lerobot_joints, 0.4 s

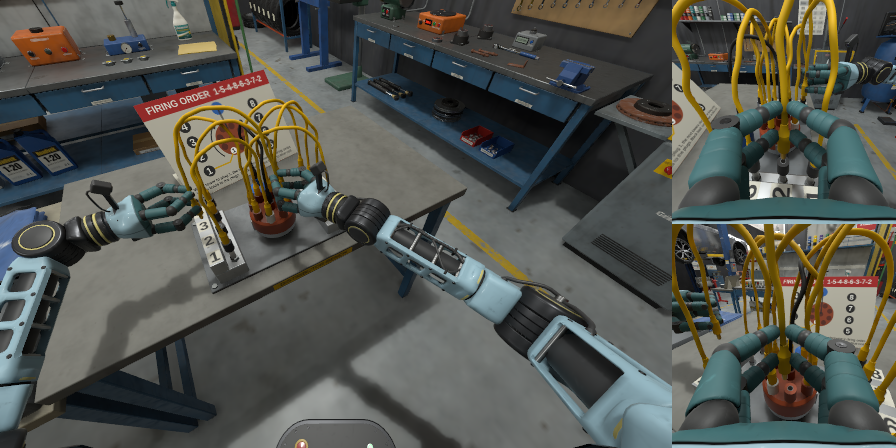R joints 45 19 -60 92 39 -12 98, 575 123 221, 56 82 -5, 82 -57 -1, 4, tips 18 -12 130, 19 9 130, -19 13 131, -19 -13 131. L joints 0 41 15 96 120 -65 18, 520 302 222, 57 -82 -6, -82 -57 1, 3, tips 19 10 129, 19 -9 129, -19 -12 130, -19 13 130. Torso joints 754. Base. Head 0 49. Camera 131 2 591, 66 0 -75, 0 -100 0
{"right_j1.pos": 44.5, "right_j2.pos": 19.3, "right_j3.pos": -60.3, "right_j4.pos": 91.8, "right_j5.pos": 39.5, "right_j6.pos": -12.1, "right_j7.pos": 98.3, "right_grip.pos": 4, "right_thumb_x.pos": 18.0, "right_thumb_y.pos": -11.6, "right_thumb_z.pos": 130.2, "right_index_x.pos": 18.6, "right_index_y.pos": 8.8, "right_index_z.pos": 129.6, "right_middle_x.pos": -18.6, "right_middle_y.pos": 12.8, "right_middle_z.pos": 130.7, "right_ring_x.pos": -18.6, "right_ring_y.pos": -12.5, "right_ring_z.pos": 130.9, "left_j1.pos": -0.2, "left_j2.pos": 41.4, "left_j3.pos": 15.4, "left_j4.pos": 96.1, "left_j5.pos": 120.0, "left_j6.pos": -64.6, "left_j7.pos": 18.3, "left_grip.pos": 3, "left_thumb_x.pos": 18.7, "left_thumb_y.pos": 10.0, "left_thumb_z.pos": 129.0, "left_index_x.pos": 18.6, "left_index_y.pos": -9.1, "left_index_z.pos": 128.9, "left_middle_x.pos": -18.6, "left_middle_y.pos": -12.2, "left_middle_z.pos": 130.1, "left_ring_x.pos": -18.6, "left_ring_y.pos": 12.6, "left_ring_z.pos": 130.3, "t1.pos": 753.9, "forward.pos": 0.0, "left.pos": 0.0, "turn_left.pos": 0.0, "pan.pos": -0.1, "tilt.pos": 48.7}

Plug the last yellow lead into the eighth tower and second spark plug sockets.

{"right_j1.pos": 46.1, "right_j2.pos": 15.7, "right_j3.pos": -65.2, "right_j4.pos": 81.4, "right_j5.pos": 40.9, "right_j6.pos": -3.0, "right_j7.pos": 96.4, "right_grip.pos": 0, "right_thumb_x.pos": 18.2, "right_thumb_y.pos": 4.3, "right_thumb_z.pos": 122.4, "right_index_x.pos": 18.6, "right_index_y.pos": -14.2, "right_index_z.pos": 116.6, "right_middle_x.pos": -18.6, "right_middle_y.pos": -12.2, "right_middle_z.pos": 117.7, "right_ring_x.pos": -18.6, "right_ring_y.pos": 13.5, "right_ring_z.pos": 116.9, "left_j1.pos": 0.2, "left_j2.pos": 36.9, "left_j3.pos": 11.7, "left_j4.pos": 94.1, "left_j5.pos": 117.0, "left_j6.pos": -61.1, "left_j7.pos": 14.3, "left_grip.pos": 0, "left_thumb_x.pos": 18.7, "left_thumb_y.pos": -9.4, "left_thumb_z.pos": 118.4, "left_index_x.pos": 18.6, "left_index_y.pos": 20.1, "left_index_z.pos": 109.8, "left_middle_x.pos": -18.6, "left_middle_y.pos": 21.5, "left_middle_z.pos": 108.2, "left_ring_x.pos": -18.6, "left_ring_y.pos": -21.9, "left_ring_z.pos": 108.6, "t1.pos": 754.0, "forward.pos": -0.2, "left.pos": 0.1, "turn_left.pos": 0.0, "pan.pos": -0.1, "tilt.pos": 48.8}
